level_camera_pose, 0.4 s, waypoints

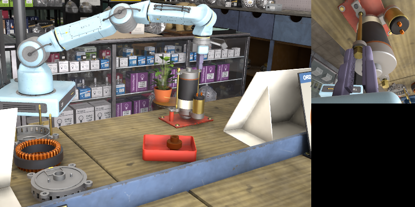R 189 302 1528, -1 100 0, 26 0 -97, 12. Base. Camera 527, 1 29 96, 100 -3 0
R547576632499600500526500403012 B500500500

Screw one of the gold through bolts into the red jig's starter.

R548575631500600499556500417024
